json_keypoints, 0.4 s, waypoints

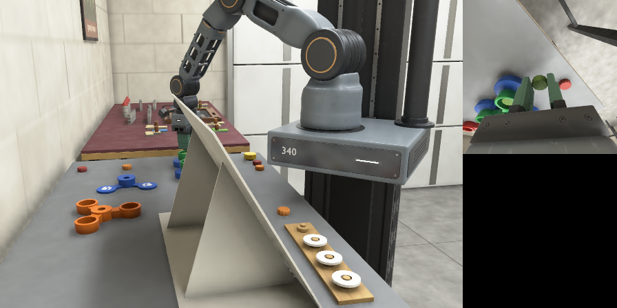R -31 -501 53, -1 0 -100, -99 -15 1, 27. Base. Camera 1015 326 360, -82 -52 -25, -53 85 -1
{"arm": {"points": [-30.3, -501.3, 172.8, -8.1, -498.1, 52.6, -54.4, -504.9, 53.0]}, "base": [0.0, 0.0, 0.000]}

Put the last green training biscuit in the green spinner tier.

{"arm": {"points": [69.3, -477.0, 214.5, 86.3, -463.6, 94.3, 51.0, -491.0, 94.6]}, "base": [0.1, 0.0, 0.000]}
